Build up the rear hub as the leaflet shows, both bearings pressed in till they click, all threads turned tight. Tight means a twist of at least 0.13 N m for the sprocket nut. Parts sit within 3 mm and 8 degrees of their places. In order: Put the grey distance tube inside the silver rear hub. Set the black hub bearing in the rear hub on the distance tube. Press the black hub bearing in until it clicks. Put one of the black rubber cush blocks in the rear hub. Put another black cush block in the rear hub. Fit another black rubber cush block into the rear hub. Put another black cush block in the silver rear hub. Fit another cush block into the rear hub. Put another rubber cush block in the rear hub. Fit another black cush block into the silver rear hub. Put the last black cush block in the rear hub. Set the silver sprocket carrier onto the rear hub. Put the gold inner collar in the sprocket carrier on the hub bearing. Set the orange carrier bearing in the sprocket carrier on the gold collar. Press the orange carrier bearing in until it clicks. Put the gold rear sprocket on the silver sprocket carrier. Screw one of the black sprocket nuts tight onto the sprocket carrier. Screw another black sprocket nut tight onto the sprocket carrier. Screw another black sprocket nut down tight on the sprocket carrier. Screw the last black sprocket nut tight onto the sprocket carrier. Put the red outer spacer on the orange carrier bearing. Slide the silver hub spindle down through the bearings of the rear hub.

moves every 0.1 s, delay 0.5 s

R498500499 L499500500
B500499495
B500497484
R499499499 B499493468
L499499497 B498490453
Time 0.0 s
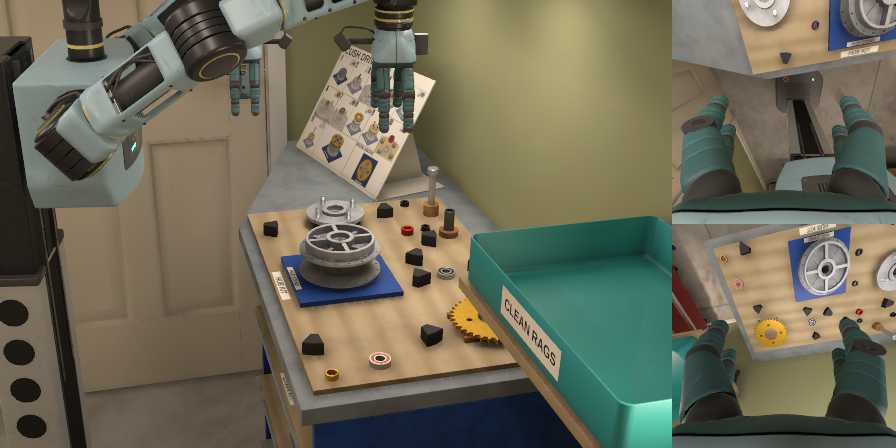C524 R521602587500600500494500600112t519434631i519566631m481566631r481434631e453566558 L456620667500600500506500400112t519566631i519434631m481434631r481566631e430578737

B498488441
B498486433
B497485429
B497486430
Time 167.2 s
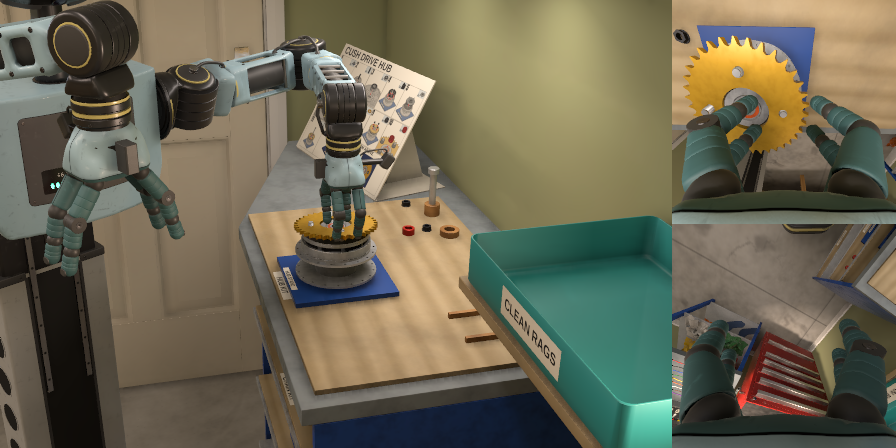C524 R439601469500600500573500568112t519434631i519566631m481566631r481434631e373566503 L502657605499600501524501403058t519537630i519462631m481463631r481537631e484605679

hold
hold
hold
L499500500
hold
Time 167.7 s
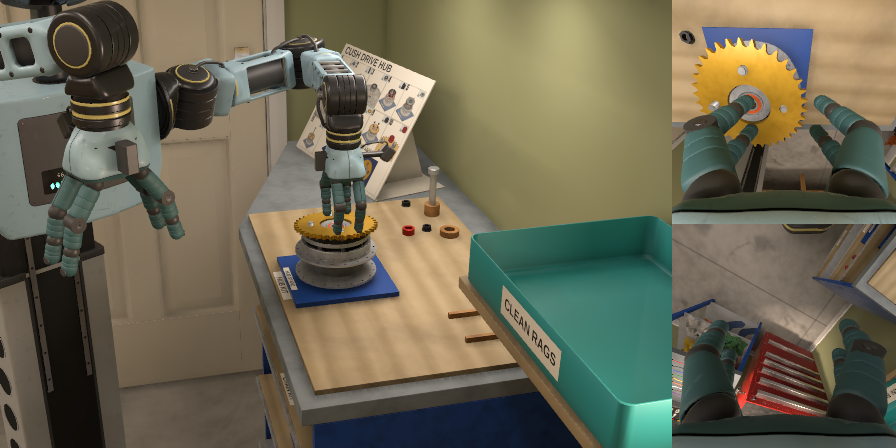C524 R439601469500600500573500568112t519434631i519566631m481566631r481434631e373566503 L503655605499600501524501403061t519539631i519461631m481461631r481539631e484605679

hold
L497501505500499499500
L496503511
L494506516
L494508518e485498515
L495510514e489499510
L497510508
hold
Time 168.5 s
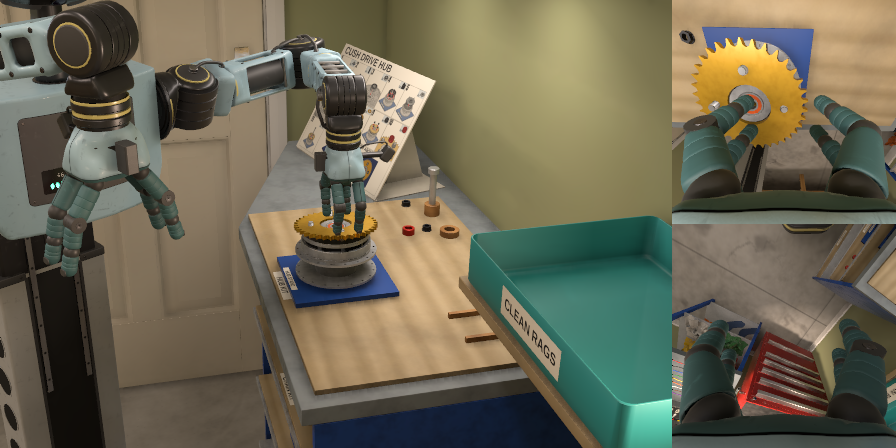C524 R439602469500600500573500568112t519434631i519566631m481566631r481434631e373566503 L502655606500600501524501403061t519539631i519461631m481461631r481539631e483604680

L498501501
L498492500
L498485500
L498486500
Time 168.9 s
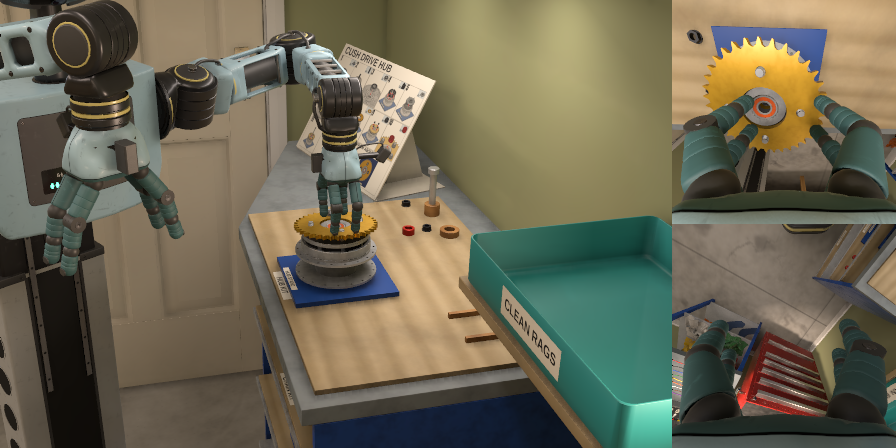C524 R439601469500600500573500568112t519434631i519566631m481566631r481434631e373566503 L501658611500600500525500403061t519539631i519461631m481461631r481539631e478603684

hold
hold
L499498500
hold
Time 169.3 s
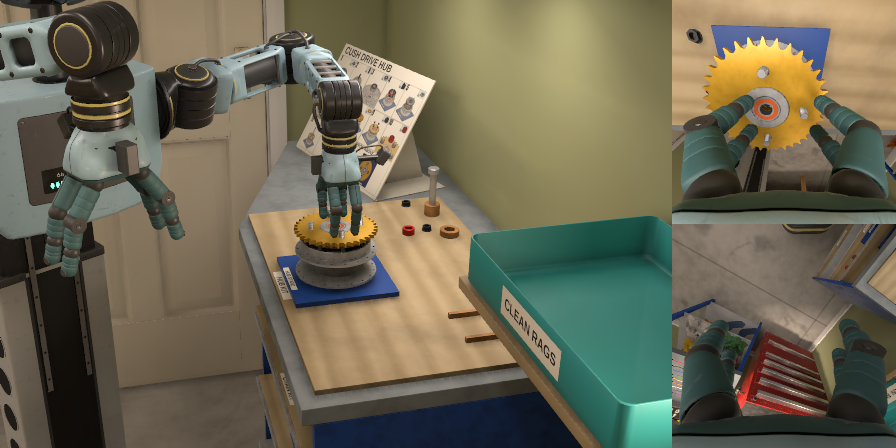C524 R439602469500600500573500568112t519434631i519566631m481566631r481434631e373566503 L501657611500600501525501403061t519539631i519461631m481461631r481539631e478603684

hold
L499495500t499490500i500510500m500510500r500490500
L499492500t499493499i500511499m500511499r500489499
L499489500t500496500i500504500m500504500r500496500
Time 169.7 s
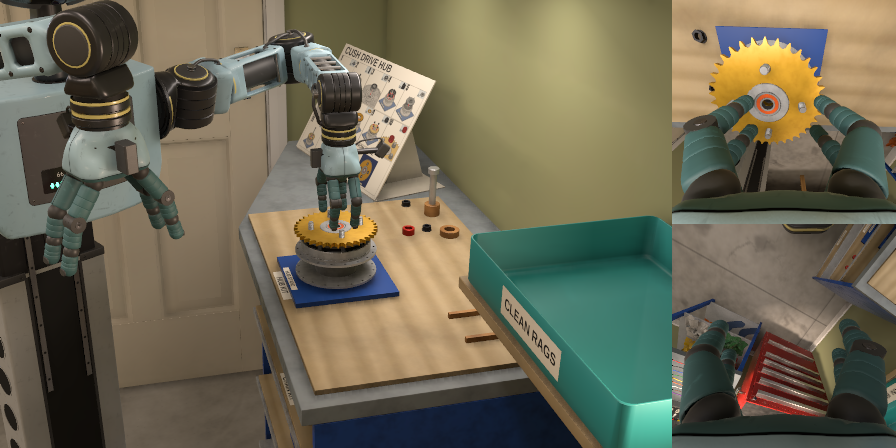C524 R439602469500600500573500568112t519434631i519566631m481566631r481434631e373566503 L501655611500600501525501403061t519539631i519461631m481461631r481539631e478603684

L498489500t500496500i500504500m500504500r500496500
L498491500t500489498i500515497m500515497r500485497
Lt500497500i500503500m500503500r500497500
Lt500490498i500516496m500516496r500485496
Lt500504501i500495501m500495501r500505501
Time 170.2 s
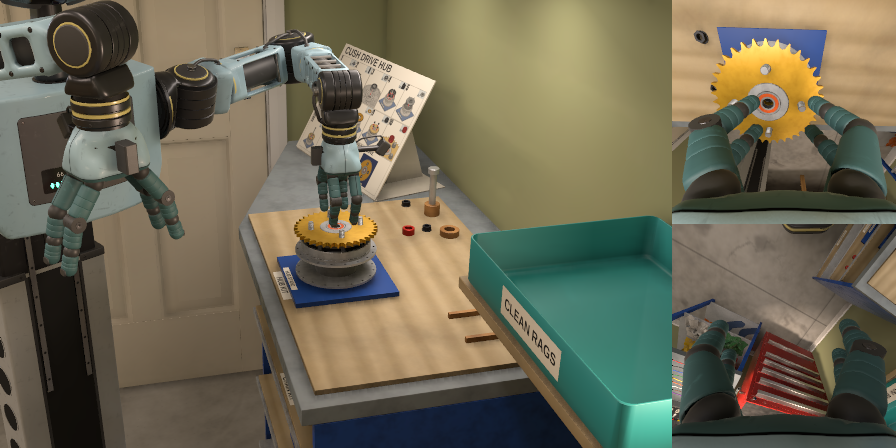C524 R439601469500600500573500568112t519434631i519566631m481566631r481434631e373566503 L501654611500600501525501403046t518532631i519469631m481469631r481531631e478603684

Lt500503501
Lr500508502
B499500500
B493504500
